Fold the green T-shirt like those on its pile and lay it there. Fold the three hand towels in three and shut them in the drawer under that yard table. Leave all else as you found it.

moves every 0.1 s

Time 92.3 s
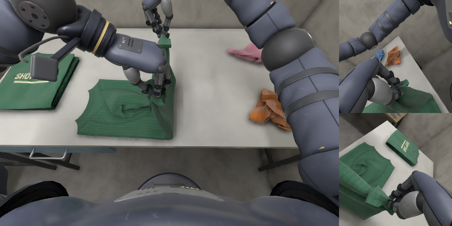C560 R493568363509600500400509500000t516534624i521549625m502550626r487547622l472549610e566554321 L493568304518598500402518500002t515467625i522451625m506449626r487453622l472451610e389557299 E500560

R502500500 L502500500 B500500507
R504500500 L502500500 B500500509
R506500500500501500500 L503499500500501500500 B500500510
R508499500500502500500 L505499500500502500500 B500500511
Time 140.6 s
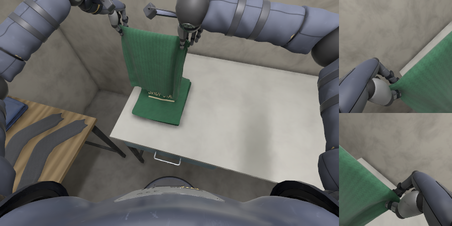C560 R514584374502599517513483598004t522532625i522552626m509550627r488547622l472549609e587546317 L456584393508599515454517413003t510467625i522450625m509447628r488453622l472451610e395563303 E500560

hold
hold
hold
hold
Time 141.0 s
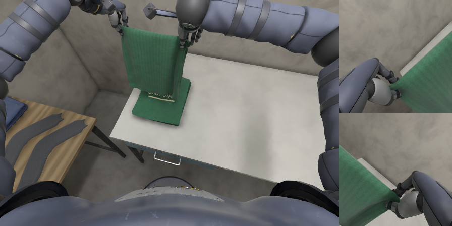C560 R514584374502599517513483598004t522532625i522552626m509550627r488547622l472549609e587546317 L456584393508599515454517413003t510467625i522450625m509447628r488453622l472451610e394563303 E500560

hold
hold
hold
hold
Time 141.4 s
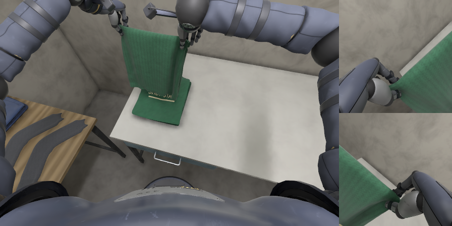C560 R514584374502599517513483598004t522532625i522552626m509550627r488547622l472549609e587546317 L456584393508599515454517413003t510467625i522450625m509447628r488453622l472451610e395563303 E500560

hold
hold
hold
hold
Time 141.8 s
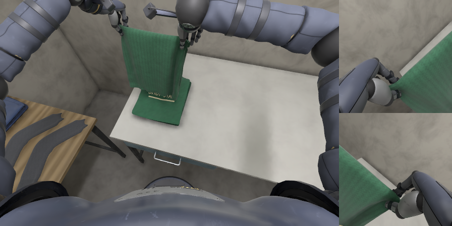C560 R514584374502599517513483598004t522532625i522552626m509550627r488547622l472549609e587546317 L456584393508599515454517413003t510467625i522450625m509447628r488453622l472451610e395563303 E500560

hold
hold
hold
hold
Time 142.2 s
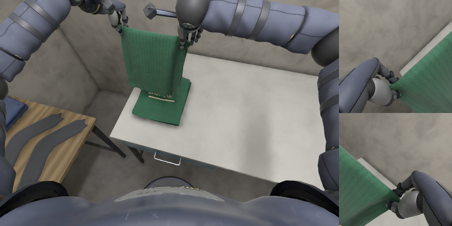C560 R514584374502599517513483598004t522532625i522552626m509550627r488547622l472549609e587546317 L456584393508599515454517413003t510467625i522450625m509447628r488453622l472451610e395563303 E500560

hold
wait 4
B502500500
B510500500
B523500500
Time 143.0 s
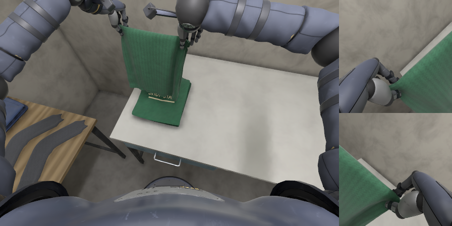C560 R514584374502598518513482597004t522532625i522552626m509550627r488547622l472549609e587546317 L456584393508598516454518413003t510467625i522450625m509447628r488453622l472451610e395563303 E500560

B533500500
B532500500
B520500500
hold
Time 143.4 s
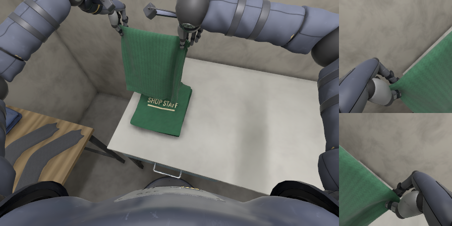C561 R514586373502599516514484598004t522532625i522552626m509550627r488547622l472549609e587546311 L456586391508599514454516413003t510467625i522450625m509447628r488453622l472451610e395563297 E500560

hold
hold
hold
hold
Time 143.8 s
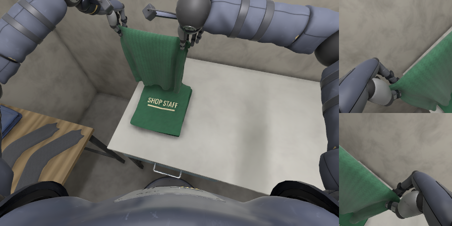C560 R514583371502598518513482597004t522532625i522552626m509550627r488547622l472549609e588545315 L456583390508598516454518413003t510467625i522450625m509447628r488453622l472451610e392562300 E500560

hold
hold
hold
L500505507
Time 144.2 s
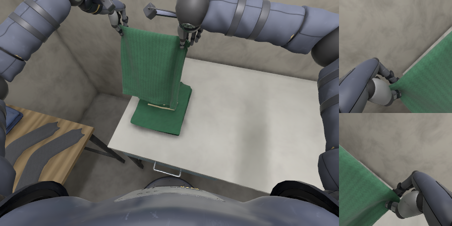C560 R514585373502599516514483598004t522532625i522552626m509550627r488547622l472549609e587545314 L456585392508599515454517413003t510467625i522450625m509447628r488453622l472451610e395562301 E500560

hold
R500495492 L500495492
hold
hold
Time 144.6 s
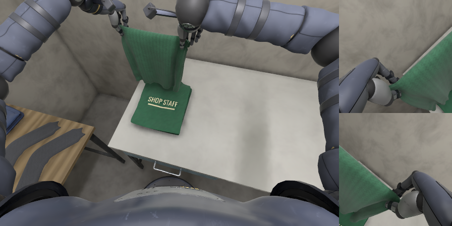C560 R514584374502598517513482598004t522532625i522552626m509550627r488547622l472549609e587546318 L456584393508598516454518413003t510467625i522450625m509447628r488453622l472451610e395563304 E500560

hold
hold
hold
hold
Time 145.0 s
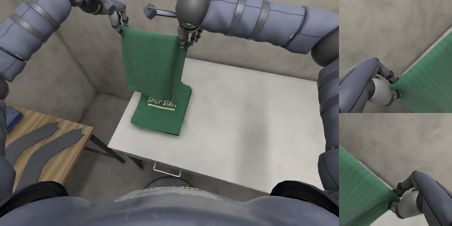C560 R514585374502599517513483598004t522532625i522552626m509550627r488547622l472549609e587546316 L456585393508599515454517413003t510467625i522450625m509447628r488453622l472451610e395563303 E500560

hold
hold
hold
hold
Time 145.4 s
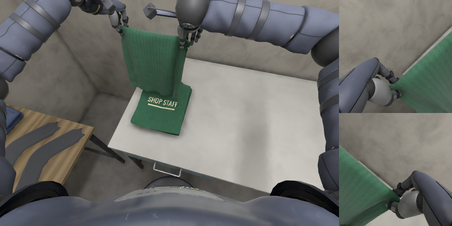C560 R514585374502599517513483598004t522532625i522552626m509550627r488547622l472549609e587546316 L456585393508599515454517413003t510467625i522450625m509447628r488453622l472451610e395563303 E500560

hold
hold
R503499501501500500500 L502499501501500500500
R506500505502500500500 L505500504502499499500
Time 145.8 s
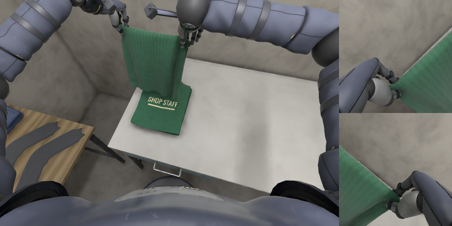C560 R515584375503598518514482597004t522532625i522552626m509550627r488547622l472549609e587546317 L457584394508598516454518413003t510467625i522450625m509447628r488453622l472451610e395563303 E500560

R509501509503500500500 L508501507502499499500
R511501511503500499500 L510500509503499498500
R513501513504499499500 L511500511504499498500
R514501514505499500500 L512501512504498498500t509464485
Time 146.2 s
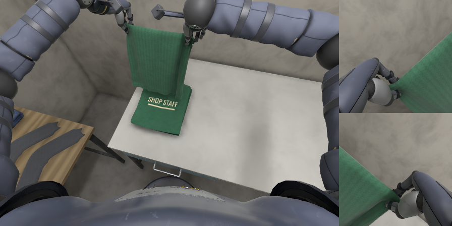C560 R519585380503597523513476596004t522532625i522552626m509550627r488547622l472549609e590547315 L461585398510597521456524413003t510467625i522450625m509447628r488453622l472451610e398564305 E500560

R513501515505500500500 L513501513505498498500
R513502516505500499500 L512502513505498498500
R513502516506500499500 L511502514505499498500
R512503516506500499500 L510502514505499497500
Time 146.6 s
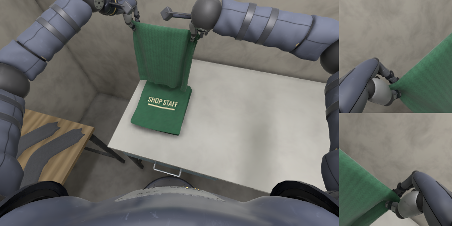C560 R525586388504595531513468594004t522532625i522552626m509551627r488547622l472549609e593549314 L467586405513595528459531414003t510467625i522450625m510447628r488453622l472451610e403566308 E500560

R511503517505499499500e505501498 L509503515505498497500
R510503517506499500500 L509503515505498497500
R509502518506500500500 L508503516505498498500
R509504518505500499500 L508503517505498498500
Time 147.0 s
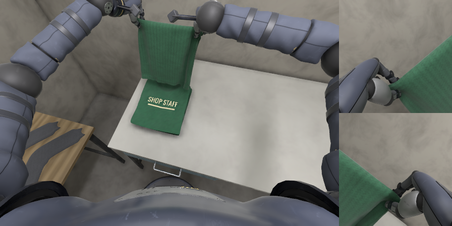C560 R529587396505592539512461591004t522532625i522552626m509551627r488547622l472549609e594550313 L471587412515592536463539416003t509467625i522450625m510447628r488453622l472451610e408568310 E500560

R507504518505500499500 L506504517505499498500
R506504519505500500500 L505505518505499498500
R505505519504500500500 L505505518504499498500
R505506518504500500500 L504506518503500498500
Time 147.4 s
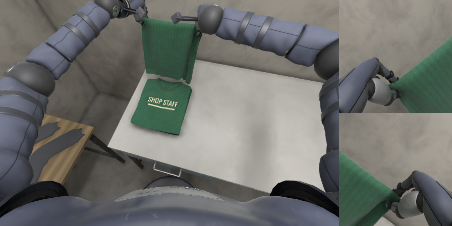C560 R532589405506590544511455589004t522532625i522552626m509551627r488547622l472549609e593553314 L473589420518589541465545418003t509467625i522450626m510446629r488453622l472451610e414570313 E500560

R506507518504500500500e494503503 L504507518503500499500
R506507518503500500500 L505508518503500499500
R505506516503500500500 L505507516503500499500
R504507513503500499500 L504506514503500499500
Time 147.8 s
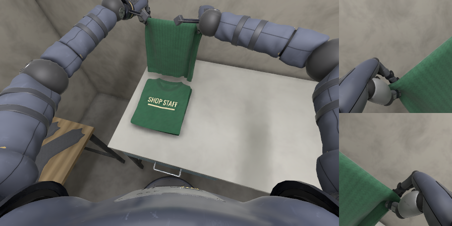C560 R534593412506587548511451587004t522532625i522552626m509551627r488547622l472549609e591555315 L475593428519588545466548420003t509467625i522450626m510446629r488453622l472451610e422570315 E500560

R503505510 L502504511
R502504507502500500500 L501503508502500499500
R501501504
L500500500
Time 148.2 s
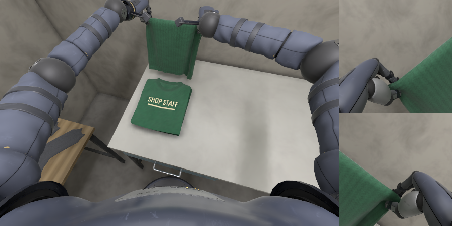C560 R535595415506586550511450586004t522532625i522552626m509551627r488547622l472549609e589557315 L476594431520586546466550421003t509466625i522450626m510446629r488453622l472451610e427570316 E500560

hold
hold
hold
hold
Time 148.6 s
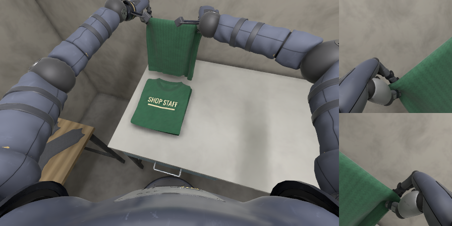C560 R535594415506586550511450586004t522532625i522552626m509551627r488547622l472549609e589557315 L476594431520586546466550421003t509466625i522450626m510446629r488453622l472451610e427570317 E500560

hold
R500500499
hold
hold
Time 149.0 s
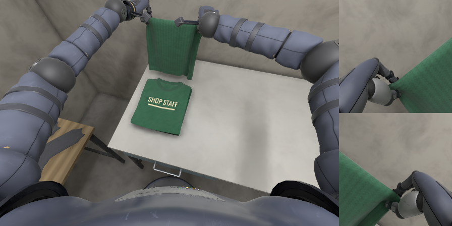C560 R535594415506586550511450586004t522532625i522552626m509551627r488547622l472549609e589557315 L476594431520586546466550420003t509466625i522450626m510446629r488453622l472451610e427570317 E500560

hold
hold
hold
hold
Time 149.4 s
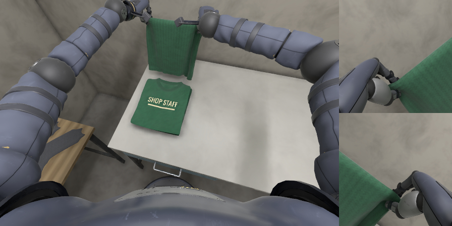C560 R535594415506586550511450586004t522532625i522552626m509551627r488547622l472549609e589557315 L476594431519586546466550420003t509466625i522450626m510446629r488453622l472451610e427570317 E500560

hold
hold
hold
hold
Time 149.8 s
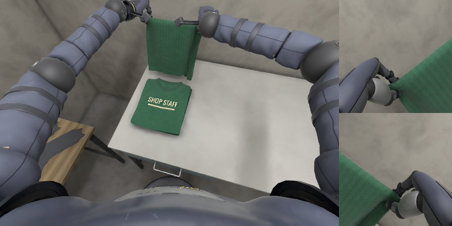C560 R535594415506586550511450586004t522532625i522552626m509551627r488547622l472549609e589557315 L476594431519586546466550420003t509466625i522450626m510446629r488453622l472451610e427570317 E500560

hold
hold
hold
hold
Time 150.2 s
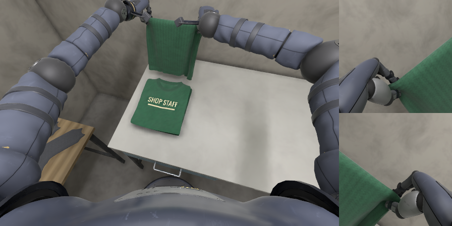C560 R535594415506586550511450586004t522532625i522552626m509551627r488547622l472549609e589557315 L476594431520586546466550420003t509466625i522450626m510446629r488453622l472451610e427570317 E500560

hold
hold
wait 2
R500503498 L499503498
R499507496 L498508496
